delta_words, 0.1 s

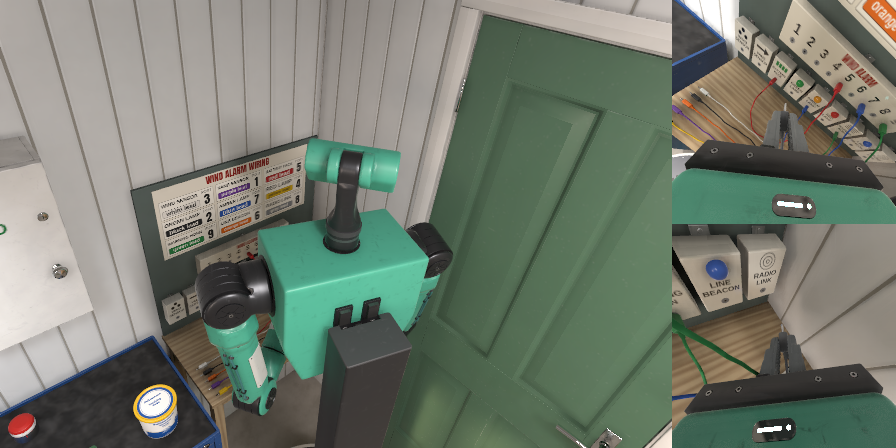R 34 1195 1348, 7 63 78, 87 -42 25, 12. L -156 1055 1078, -66 63 40, 32 -25 91, 12. Base. Camera 1342, 5 59 81, 100 -9 0

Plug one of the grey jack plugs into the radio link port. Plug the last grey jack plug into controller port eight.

R left 9 down 5 away 22 ccw 8 tipright 4 close 12 L right 32 up 14 away 42 cw 8 tipright 1 close 12 B500500500
